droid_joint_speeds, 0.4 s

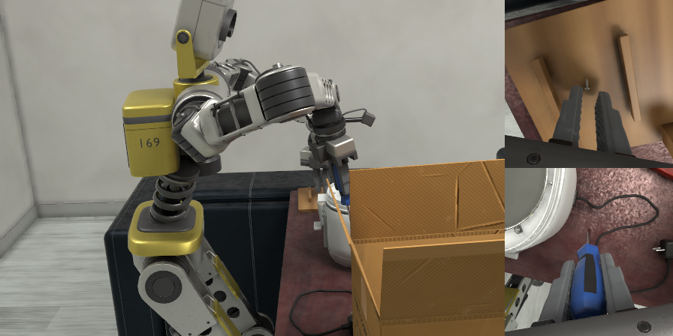R joints 130 51 -122 135 -83 68 -121, 342 -166 250, 19 6 -98, 33 -94 0, 24. L joints 62 76 -90 107 74 -66 91, 359 376 36, 1 0 -100, 84 -54 1, 15. Torso joints 395. Base. Camera 128 -1618 817, 1 94 -33, 100 -4 -7

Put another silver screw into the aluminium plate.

[0.00, 0.00, 0.00, 0.00, 0.00, 0.00, 0.00, 1.00, -0.06, -0.03, 0.04, -0.02, -0.02, 0.00, 0.67, 0.87, 0.000, 0.000, 0.000, 0.000]
